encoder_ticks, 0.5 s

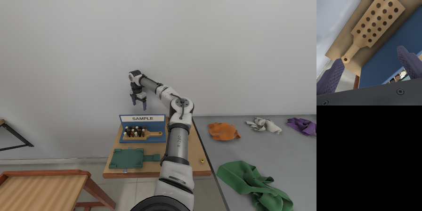R joints 18 98 -89 65 97 -95 81, 860 166 183, 0 0 -100, -56 -83 0, 93. Torso joints 641. Base. Camera 257 4 646, 80 3 -60, 4 -100 0
2248,3165,1037,2782,3149,973,2974,93,641,0,0,2048

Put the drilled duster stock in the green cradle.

2258,3144,1011,2774,3141,1002,3352,93,642,0,0,2048
